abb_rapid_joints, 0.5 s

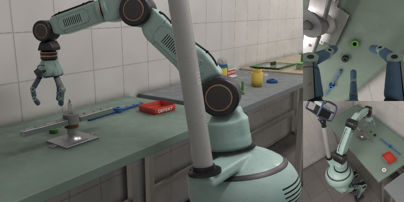R joints -25 30 66 -4 74 24, 530 238 127, 1 1 -100, 100 3 1, 85, tips 0 -50 146, 44 25 146, -44 25 147. Torso joints 190. Base. Camera -616 960 415, 65 -72 -22, -74 -67 -2
MoveAbsJ [-24.5,30.3,65.9,-4.4,73.6,23.8], vmax, fine, tool0;
g_MoveTo 85.1;
Set_thumb [0.0,-50.4,146.4];
Set_index [43.6,24.9,146.5];
Set_middle [-44.3,25.3,146.8];
Set_torso [189.9];
Set_base [0.0,0.0,0.0];

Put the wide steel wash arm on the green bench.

MoveAbsJ [-29.9,16.5,82.0,-5.4,72.0,30.6], vmax, fine, tool0;
g_MoveTo 85.9;
Set_thumb [0.0,-50.7,146.4];
Set_index [44.0,25.1,146.5];
Set_middle [-44.9,25.9,146.6];
Set_base [0.1,0.0,0.0];
